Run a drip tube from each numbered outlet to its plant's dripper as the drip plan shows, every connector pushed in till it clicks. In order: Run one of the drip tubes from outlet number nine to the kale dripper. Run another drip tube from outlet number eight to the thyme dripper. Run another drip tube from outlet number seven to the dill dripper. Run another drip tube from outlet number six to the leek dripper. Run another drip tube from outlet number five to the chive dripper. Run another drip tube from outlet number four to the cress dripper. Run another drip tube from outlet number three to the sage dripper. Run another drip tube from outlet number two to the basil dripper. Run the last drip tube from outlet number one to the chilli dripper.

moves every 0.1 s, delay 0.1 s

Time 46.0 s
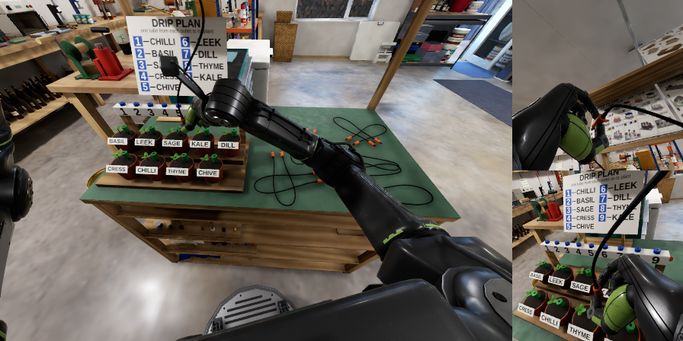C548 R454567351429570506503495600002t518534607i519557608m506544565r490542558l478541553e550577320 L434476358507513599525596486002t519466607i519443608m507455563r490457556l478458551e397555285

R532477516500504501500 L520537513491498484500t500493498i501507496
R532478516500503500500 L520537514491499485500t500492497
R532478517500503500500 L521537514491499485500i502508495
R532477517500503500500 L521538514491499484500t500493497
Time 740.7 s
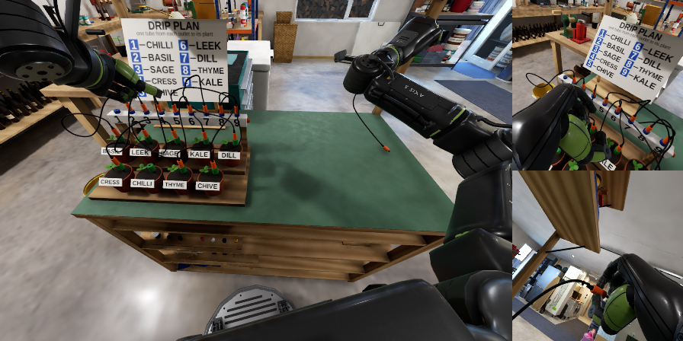C548 R608529386581535547532406514001t518535606i518557607m506545563r490543556l478542551e608554301 L443544351545571553576500436020t517477606i517429608m506456574r490460566l479460559e384515257

R470455487503491496500 L532499500501508499500e512495512
R470455486503491497500 L532500500500508499500e513494513
R470455486504491497500 L532498500500509500500
R470456487503491496500 L532500501500509500500
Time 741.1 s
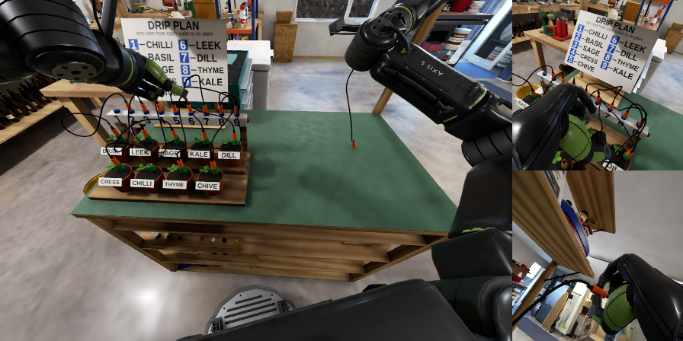C548 R595509381575528559525404513001t518535606i519557607m506545563r490543556l478542551e606547302 L458543351552571548568500426020t517477606i517429608m506456574r490460566l479460559e389512262

R470455487503491497500 L531499501501509500500
R470455486504491497500 L531499501501509499500
R470456486504491497500 L532499500500508499500e516496513
R470455486503490497500 L533499500500508500500e518495513
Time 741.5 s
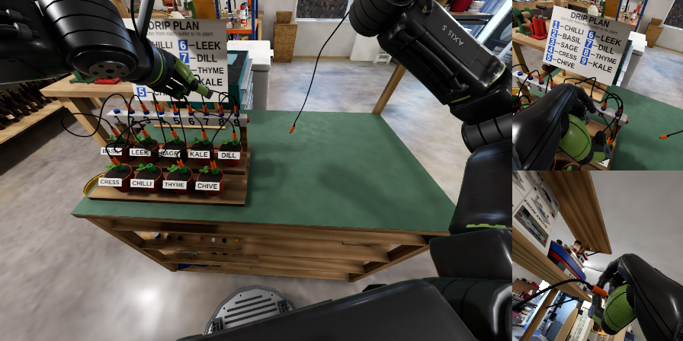C548 R580487376567521572518402511001t518535606i519557607m506545563r490543556l478542551e600538306 L474544352559571539555500417020t517477606i517429608m506456574r490460566l479460559e397511270

R471455486503490496500 L532499500501509500500e516498514
R470455486504491496500 L532499500501509500500e516500515
R470456487504491497500 L531499501500508500500e517500514
R470456487504491497500t503514493i503486492 L532499501500508499500e518501514
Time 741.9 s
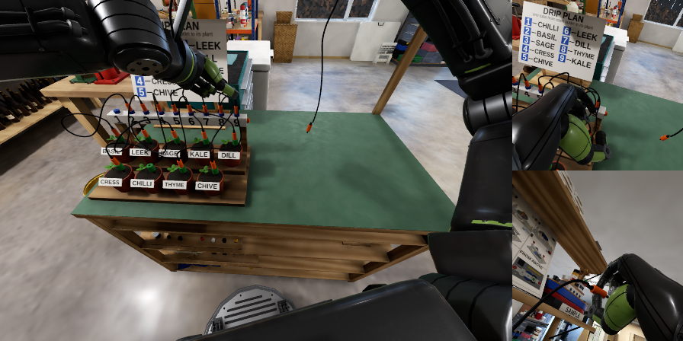C548 R568470372558515580512401509001t518535606i519557607m506545563r490543556l478542551e595531308 L487544352563571532546500411020t517477606i517429608m506456574r490460566l479460559e403510274

R470456486504491497500 L526499500500507499500e514501511
R470456486503490496500 L512499499
R470455486503490496500e480476498 L501498498501501500500
R469454486504491497500e479475496 L498498498
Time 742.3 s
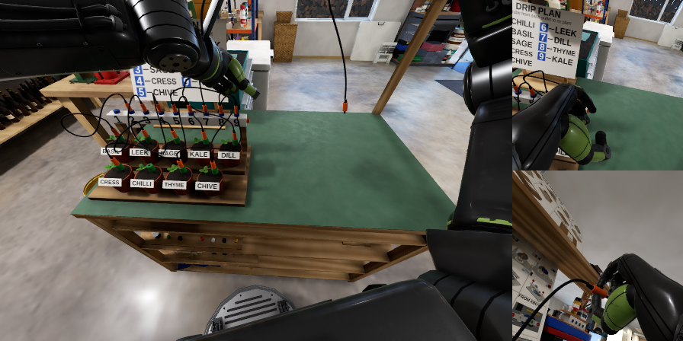C548 R555451367547509588507400506001t518535606i519557607m506545563r490543556l478542551e586521308 L498544352566571526537500407020t517477606i517429608m506456574r490460566l479460559e409510279

R469455486504491497500e477475495
R470456487504491497500e477477494
R477465489503492497500
R488482493
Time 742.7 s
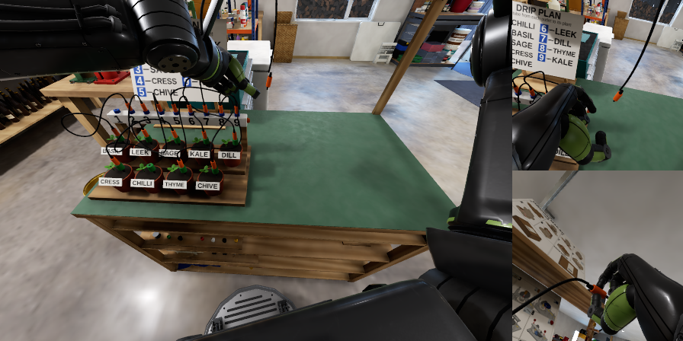C548 R541431363535502594501400502001t518535606i519557607m506545563r490543556l478542551e576510306 L498544352566571526537500407020t517477606i517429608m506456574r490460566l479460559e409510279

R497495497
R501499499501500500500
hold
hold
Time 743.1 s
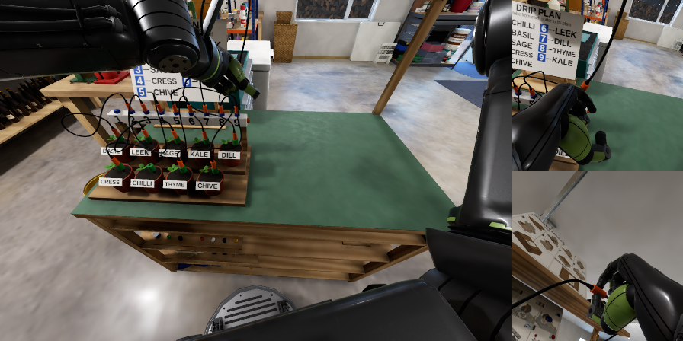C548 R538427361531501595500400501001t518535606i519557607m506545563r490543556l478542551e574507305 L498544352566571526537500407020t517477606i517429608m506456574r490460566l479460559e409510279

hold
R499499497 L498499498
hold
hold
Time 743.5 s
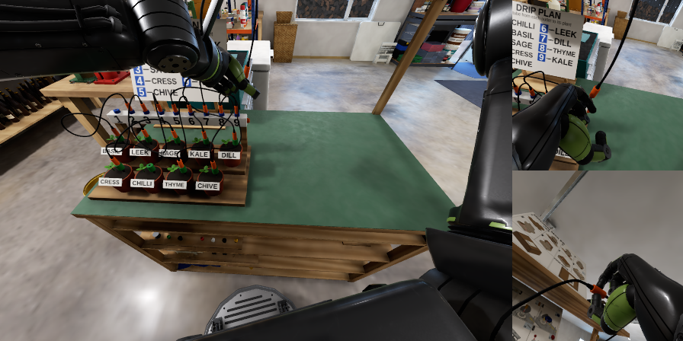C548 R538427361531500595500400500001t518535606i519557607m506545563r490543556l478542551e574507305 L498544352566571526537500407020t517477606i517429608m506456574r490460566l479460559e409510279

hold
hold
hold
hold
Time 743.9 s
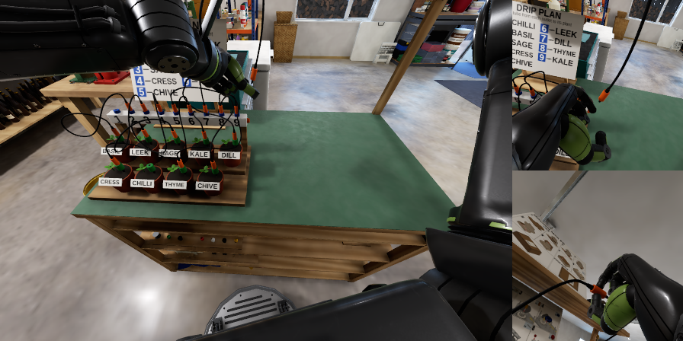C548 R538427361531500595500400501001t518535606i519557607m506545563r490543556l478542551e574507305 L498544352566571526537500407020t517477606i517429608m506456574r490460566l479460559e408510279

hold
hold
hold
hold
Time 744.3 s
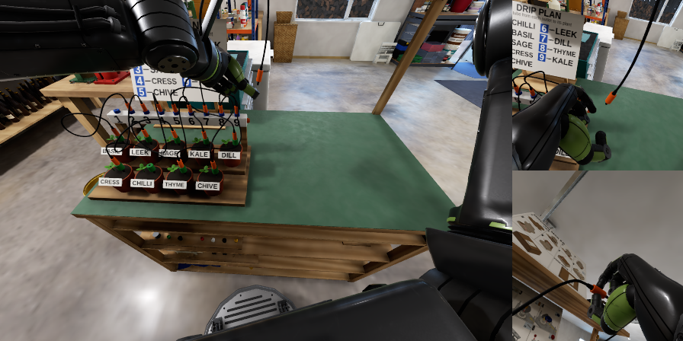C548 R538427361531500595500400501001t518535606i519557607m506545563r490543556l478542551e574507305 L498544352566571526537500407020t517477606i517429608m506456574r490460566l479460559e408510279

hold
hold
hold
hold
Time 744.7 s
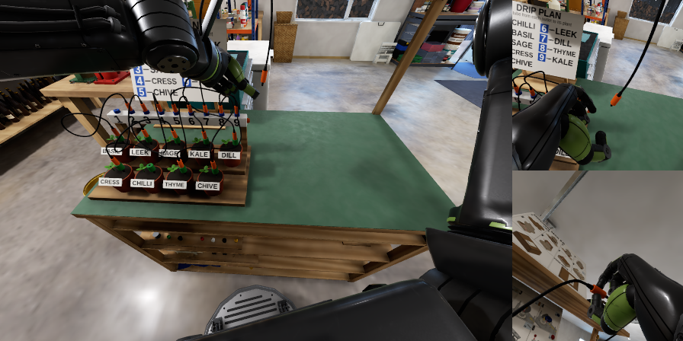C548 R538427361531500595500400501001t518535606i519557607m506545563r490543556l478542551e574507305 L498544352566571526537500407020t517477606i517429608m506456574r490460566l479460559e408510279

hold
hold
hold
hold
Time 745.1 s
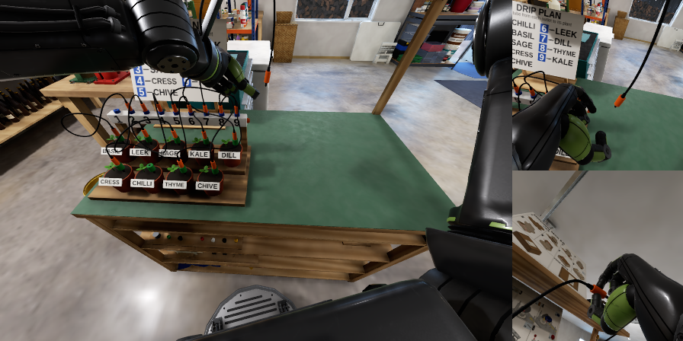C548 R538427361531500595500400501001t518535606i519557607m506545563r490543556l478542551e574507305 L498544352566571526537500407020t517477606i517429608m506456574r490460566l479460559e408510279

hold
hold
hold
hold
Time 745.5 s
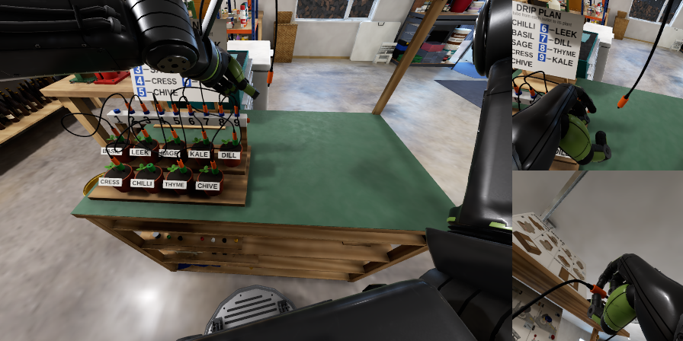C548 R538427361531500595500400501001t518535606i519557607m506545563r490543556l478542551e574507305 L498544352566571526537500407020t517477606i517429608m506456574r490460566l479460559e408510279

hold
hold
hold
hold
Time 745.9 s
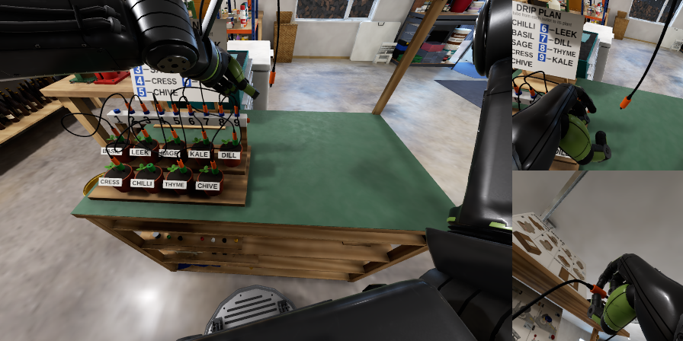C548 R538427361531500595500400501001t518535606i519557607m506545563r490543556l478542551e574507305 L498544352566571526537500407020t517477606i517429608m506456574r490460566l479460559e408510279

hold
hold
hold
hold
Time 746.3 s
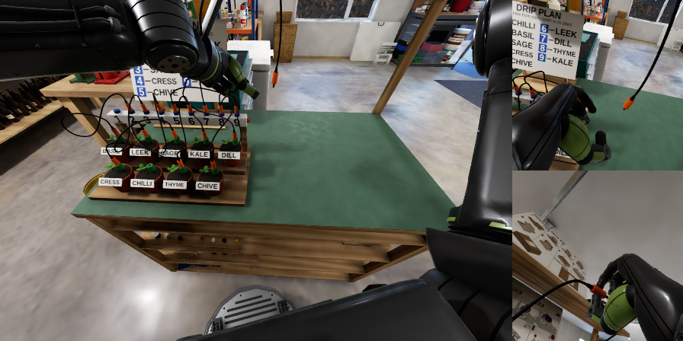C548 R538427361531500595500400501001t518535606i519557607m506545563r490543556l478542551e574507305 L498544352566571526537500407020t517477606i517429608m506456574r490460566l479460559e408510279

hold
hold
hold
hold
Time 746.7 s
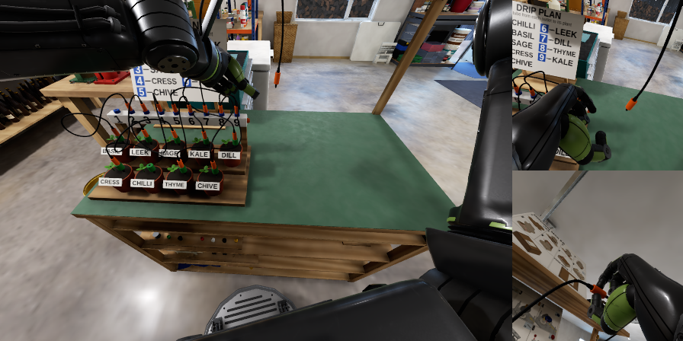C548 R538427361531500595500400501001t518535606i519557607m506545563r490543556l478542551e574507305 L498544352566571526537500407020t517477606i517429608m506456574r490460566l479460559e408510279

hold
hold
Ri503486491
hold
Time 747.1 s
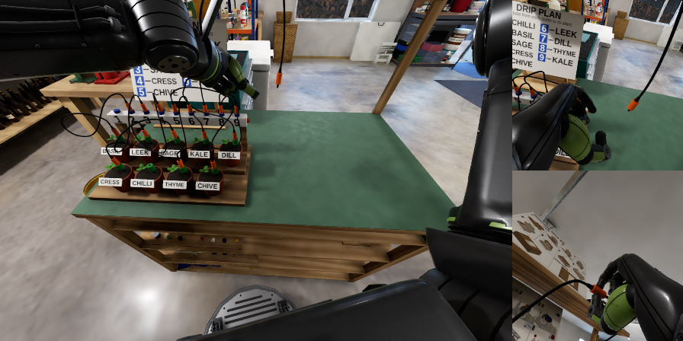C548 R538427361531500595500400501001t518535606i519557607m506545563r490543556l478542551e574507305 L498544352566571526537500407020t517477606i517429608m506456574r490460566l479460559e408510279

hold
hold
hold
hold
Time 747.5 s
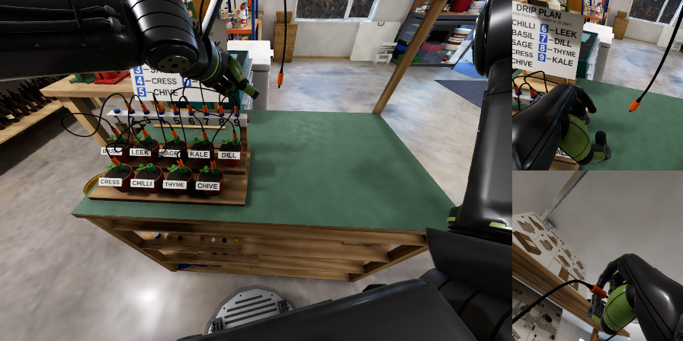C548 R538427361531500595500400501001t518535606i519557607m506545563r490543556l478542551e574507305 L498544352566571526537500407020t517477606i517429608m506456574r490460566l479460559e408510279

hold
hold
hold
hold
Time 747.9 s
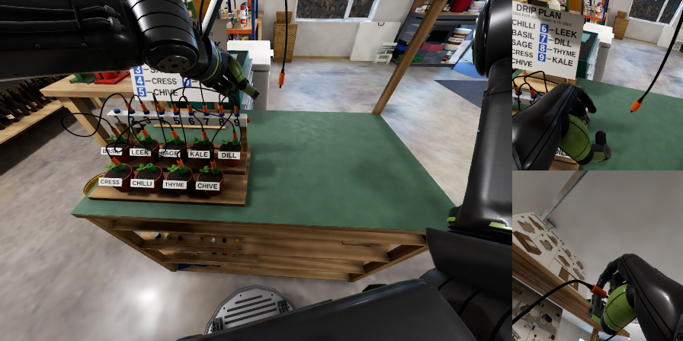C548 R538427361531500595500400501001t518535606i519557607m506545563r490543556l478542551e574507305 L498544352566571526537500407020t517477606i517429608m506456574r490460566l479460559e408510279

hold
hold
hold
hold
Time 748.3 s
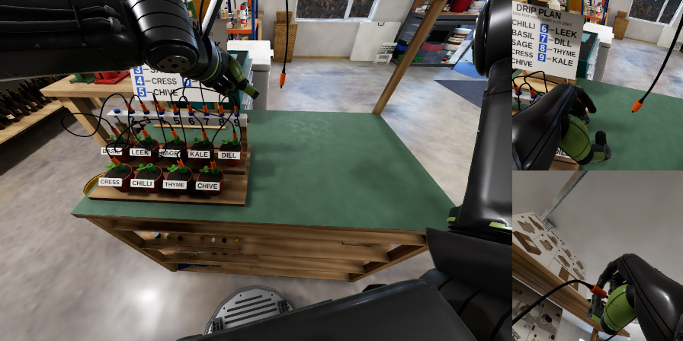C548 R538427361531500595500400501001t518535606i519557607m506545563r490543556l478542551e574507305 L498544352566571526537500407020t517477606i517429608m506456574r490460566l479460559e408510279

hold
hold
hold
hold
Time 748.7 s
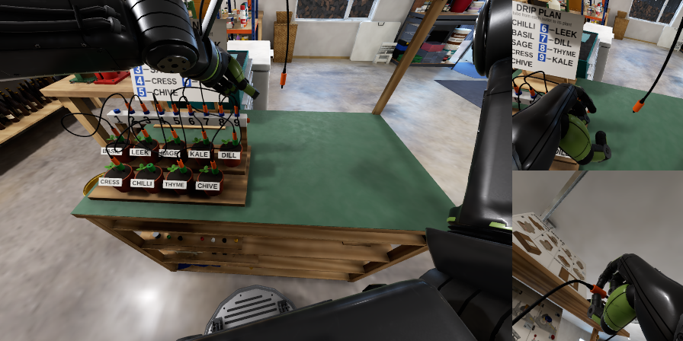C548 R538427361531500595500400501001t518535606i519557607m506545563r490543556l478542551e574507305 L498544352566571526537500407020t517477606i517429608m506456574r490460566l479460559e408510279

L512499508500500501500
L525498517500500503500
L532499521500500504500
L530499520501500503500
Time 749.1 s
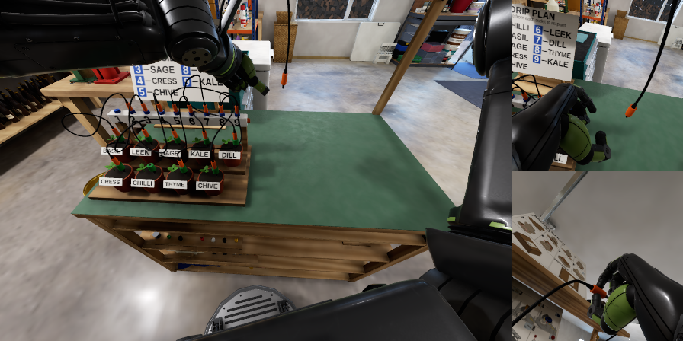C548 R538427361531500595500400500001t518535606i519557607m506545563r490543556l478542551e574507306 L505544357564573526537501407020t517477606i517429608m506456574r490460566l479460559e415510282

L517498511
L504497502
hold
hold
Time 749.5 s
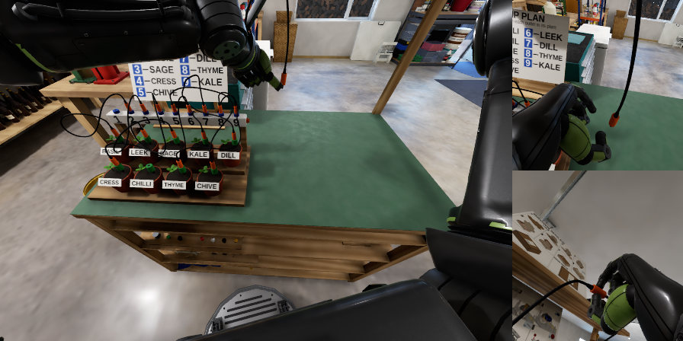C548 R538427361531501595500400501001t518535606i519557607m506545563r490543556l478542551e574507305 L511544362562574526537502407020t517477606i517429608m506456574r490460566l479460559e424511286

R499499498
L500500499500500501500
Le503497499
hold
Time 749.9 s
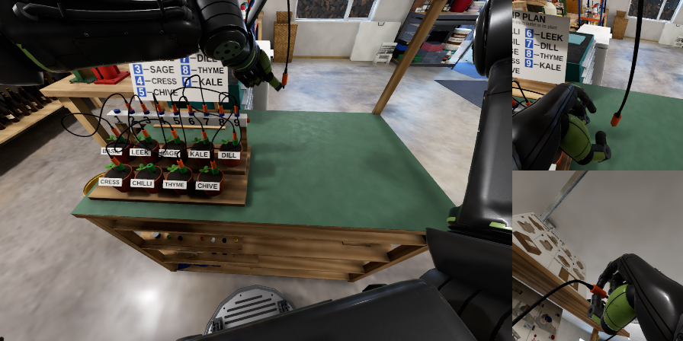C548 R538427361531500595500400501001t518535606i519557607m506545563r490543556l478542551e574507305 L511544362562574526537503407020t517477606i517429608m506456574r490460566l479460559e424511286

L499498498
hold
L499499499
L508500501501500498500
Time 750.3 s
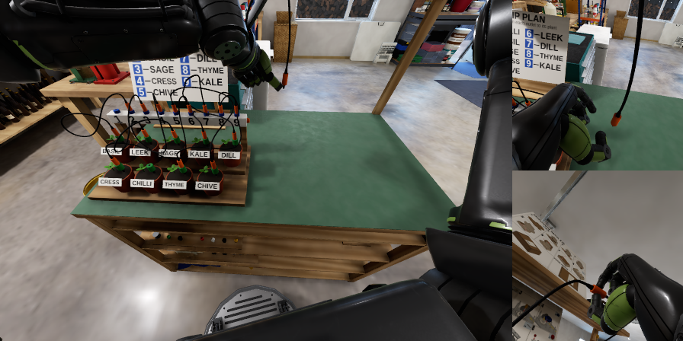C548 R538427361531500595500400501001t518535606i519557607m506545563r490543556l478542551e574507305 L511544362562574527537503407020t517477606i517429608m506456574r490460566l479460559e424510286

L518500504501500497500
L519500505501500497500
L514500503
L506499501
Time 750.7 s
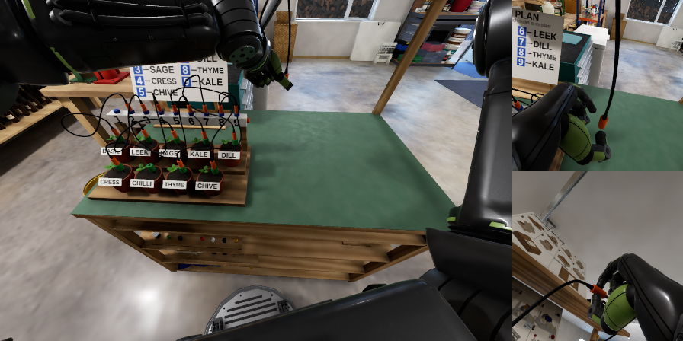C548 R538427361531501595500400501001t518535606i519557607m506545563r490543556l478542551e574507305 L518544364564572527537503407020t517477606i517429608m506456574r490460566l479460559e429512288

hold
hold
L499499498
hold
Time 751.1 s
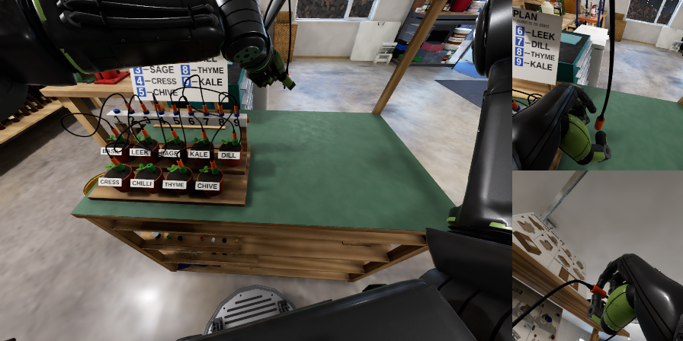C548 R538427361531500595500400500001t518535606i519557607m506545563r490543556l478542551e574507305 L519544364564571527537503407020t517477606i517429608m506456574r490460566l479460559e430512289

hold
hold
hold
L501498497t500497500i500504500
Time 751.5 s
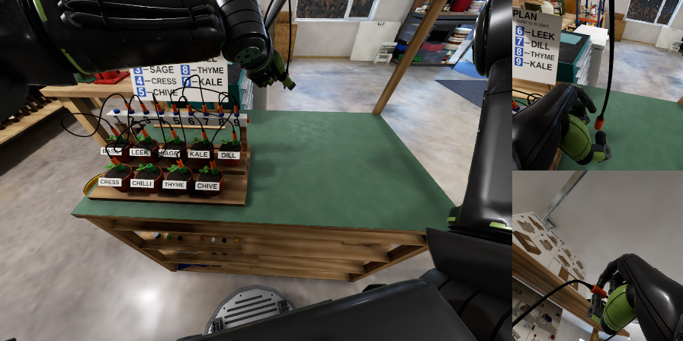C548 R538427361531500595500400501001t518535606i519557607m506545563r490543556l478542551e574507305 L519544364564571527537503407020t517477606i517429608m506456574r490460566l479460559e430512289

L503497497t501495500i501505500
Li501505500
L500498498t500497500i500505500
Li500505500
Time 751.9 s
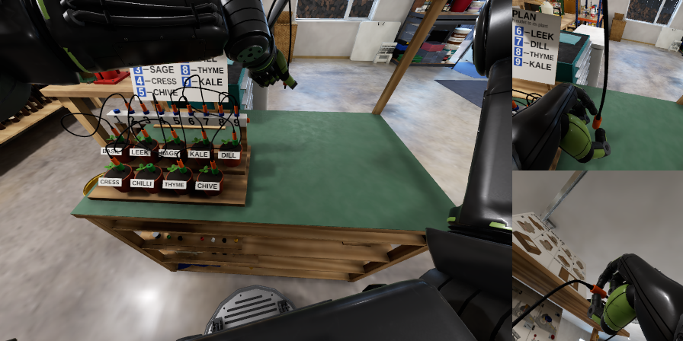C548 R538427361531500595500400501001t518535606i519557607m506545563r490543556l478542551e574507305 L520544364564571527537503407013t518473606i518434608m506456574r490460566l479460559e431512289

Lt500498500i501505500
Lt500497500i501505500
Lt500496500i500505500
Lt500496500i500505500
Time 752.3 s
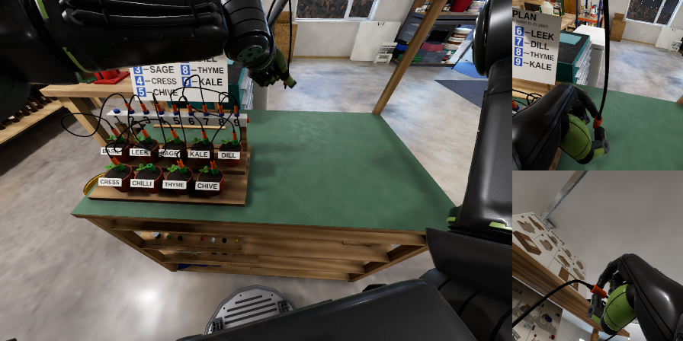C548 R538427361531500595500400501001t518535606i519557607m506545563r490543556l478542551e574507305 L520544364564571527537503407006t517469606i518441608m506456574r490460566l479460559e431512289

Lt500496500i500505500
Lt500499500i500501499
Lt501499498i501503497
Lt501496497i501506496m500500497r500500497l500500497
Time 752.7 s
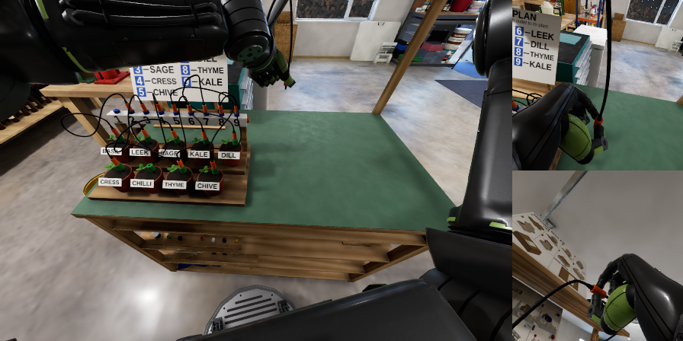C548 R538427361531500595500400501001t518535606i519557607m506545563r490543556l478542551e574507305 L520544364564571527537503407003t517468606i518443608m506456574r490460566l479460559e431512289

Lt501493496i502508496
Lt500494497m500500497r500500497
Lt500493497i501509496m500500497r500500497l501500498
Lm500500497l501499498
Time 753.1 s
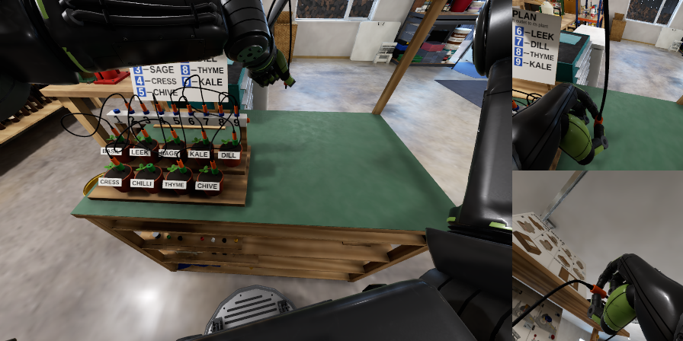C548 R538427361531500595500400501001t518535606i519557607m506545563r490543556l478542551e574507305 L520544364564571527537503407002t518466606i519443608m506456570r490460562l479460556e431512289

Li501509495m500500497r500500497l500499498
hold
Lm500500497r500499497l500500498
Lt500496498i501506497m500500499r500500499l500500499
Lt500499500i500501500m500500501r500500501l500500501
Lt500502500i500498500
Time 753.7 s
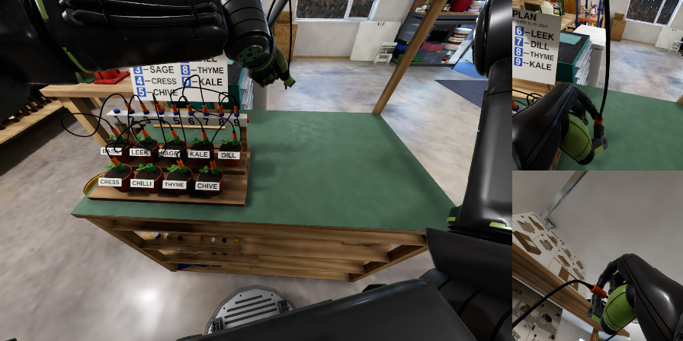C548 R538427361531500595500400501001t518535606i519557607m506545563r490543556l478542551e574507305 L520544364564571527537503407002t518467607i518443609m506456566r491459558l479459553e431512289

Lt500504500i499496500
Rt502514494i503486490 Lt500507500i499490499m500500502r500500501
Lt500507500m500501503r500500503l500500502
Lt500503500m500500505r499500504
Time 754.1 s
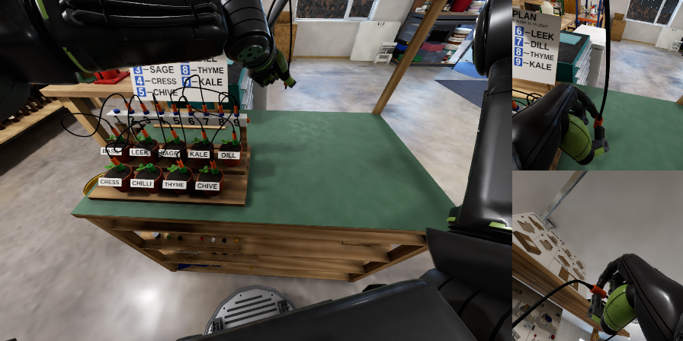C548 R538427361531500595500400501001t518535606i519557607m506545563r490543556l478542551e574507305 L520544364564571527537503407009t518471607i518438609m506456568r491460560l478459554e431512289

Li500499500m500500504r499500504
Lt500499500m500500503r500500502l500500502
Lm500500502r500500502
hold
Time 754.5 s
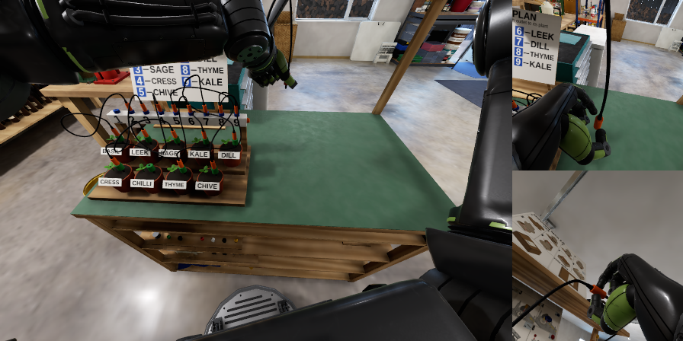C548 R538427361531500595500400501001t519535607i519556607m506545563r490543556l478542551e574507305 L520544364564571527537503407014t518474607i517433608m506457573r490460564l478460557e431512289

Lt500499500l500501501
L500499499r500500501
L501500499
L502501499l501500501
hold
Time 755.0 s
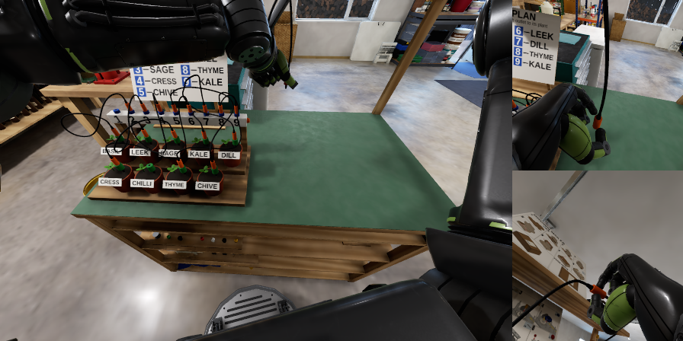C548 R538427361531500595500400501001t519535607i519556607m506545563r490543556l478542551e574507305 L521544364564571527537503407013t518473607i517433608m506457574r490460566l478460559e432512289

L499499499l501500501
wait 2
Lt500495500i501506500
hold
Li501506500
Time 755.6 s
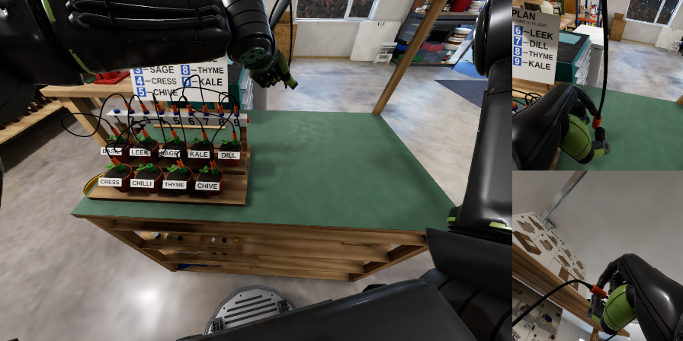C548 R538427361531500595500400501001t519535607i519556607m506545563r490543556l478542551e574507305 L521544364564571527537503407009t518470607i518436608m506457574r490460566l479460560e432512289

Li500506500
Rt501515492i503486491 Lt500499500i500506500
Lt500498500i501506500
Lt500500499i500502499
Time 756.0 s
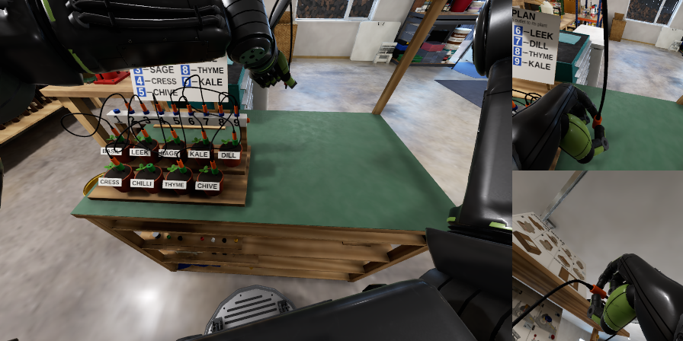C548 R538427361531500595500400501001t518535606i519557607m506545563r490543556l478542551e574507305 L521544364564571527537503407003t518468607i518443609m506457574r490460566l479460560e432512289

Lt501497498i501503497m500500499r500500498l500500499
Lt501494496i501506495m500500497r500500497l500500497
Lt500493496r500500497
Lt500493497i501508496m500500497r500500497l501500497
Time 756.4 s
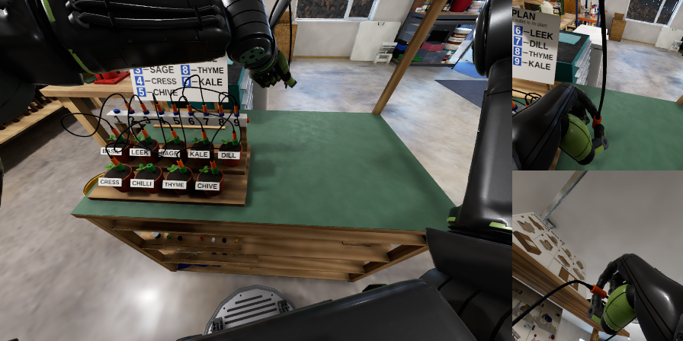C548 R538427361531500595500400501001t518535606i519557607m506545563r490543556l478542551e574507305 L521544364564571527537503407002t518466606i518443608m506456572r490460564l479460558e432512289

Lm500500497r500500497
Li502509496m500500497r500500497l501499498
Lm500500497r500500497l500500498
hold
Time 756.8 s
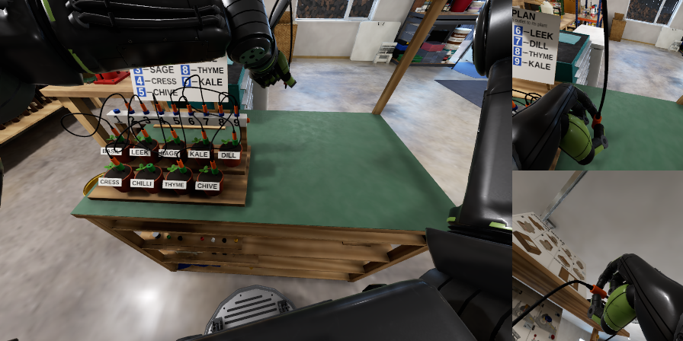C548 R538427361531500595500400501001t518535606i519557607m506545563r490543556l478542551e574507305 L521544364564571527537503407001t518466606i519443608m506456568r490460561l479460555e432512289

Lm500500497r500499497l500500498
hold
Lm500500497l500499498
hold
R501507499t501512494i502488493 Lm500499498r499499499l500499499
